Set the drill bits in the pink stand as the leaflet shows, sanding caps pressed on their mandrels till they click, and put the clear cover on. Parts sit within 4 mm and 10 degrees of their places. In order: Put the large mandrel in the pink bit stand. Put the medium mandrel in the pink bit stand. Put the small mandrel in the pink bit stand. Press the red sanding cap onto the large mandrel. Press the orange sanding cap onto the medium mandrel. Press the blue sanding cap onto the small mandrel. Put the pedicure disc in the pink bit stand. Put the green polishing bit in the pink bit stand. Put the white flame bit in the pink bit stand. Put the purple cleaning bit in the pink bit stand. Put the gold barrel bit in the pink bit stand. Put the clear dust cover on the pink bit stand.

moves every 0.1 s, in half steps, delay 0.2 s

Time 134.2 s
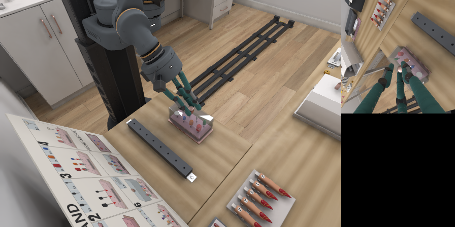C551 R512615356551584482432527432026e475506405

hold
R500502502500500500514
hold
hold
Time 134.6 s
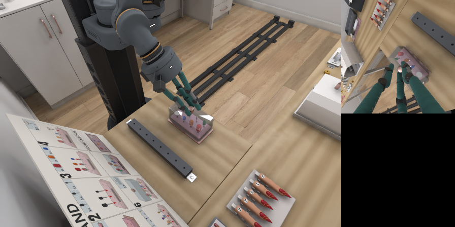C551 R512615356552584482432528433026e475506404

hold
hold
hold
hold
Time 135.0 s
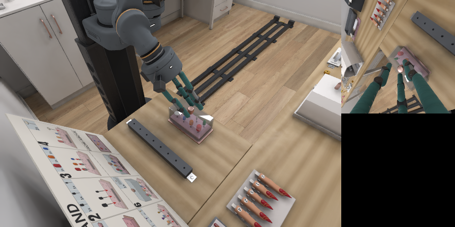C551 R512615356552584482432528433040e475506404

hold
R492484501
R483466505
R475444509
R473430511
R475422510
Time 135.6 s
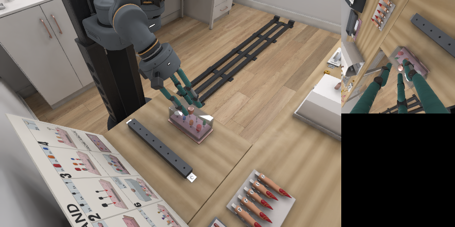C551 R510611356551584482431528433040e474503407

R479424510
R485438507
R491456504
R494472501
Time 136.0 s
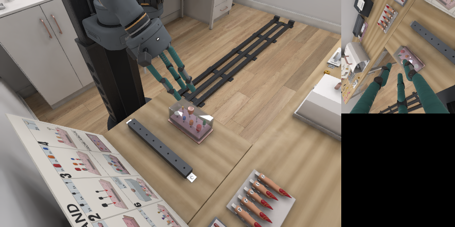C551 R505595358551584482431527433040e472496417

R496484501
R498494500
R500498500
hold
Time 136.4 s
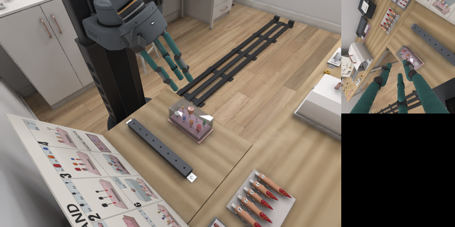C551 R503588359551584482431528433040e472494421

hold
hold
hold
hold
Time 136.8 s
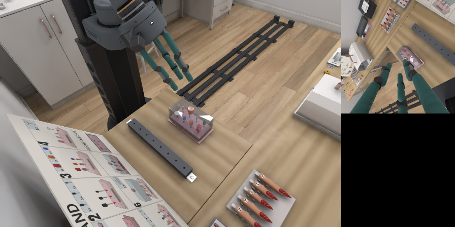C551 R503588359552584482432528433040e472494421

hold
hold
hold
hold
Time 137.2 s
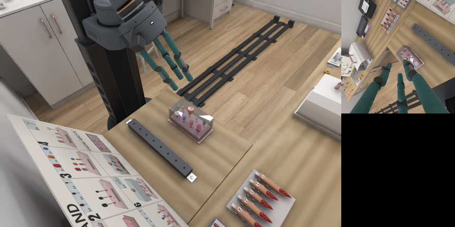C551 R503588359552584482432528433040e472494421

done
